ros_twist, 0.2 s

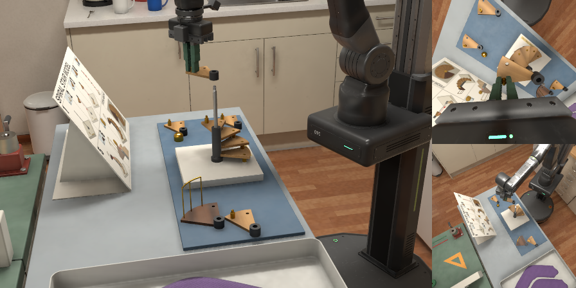R 572 -130 1120, 0 -1 -100, -28 96 -1, 10. Base. Camera 1287 1057 1572, -49 -75 -44, -83 56 -3

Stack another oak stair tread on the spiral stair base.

twist: {linear: {x: 0.071, y: 0.111, z: 0.017}, angular: {x: 0.00, y: 0.00, z: 0.00}}
gripper: {position: 0.000}
cmd_vel: {linear: {x: 0.000, y: 0.000}, angular: {z: 0.00}}
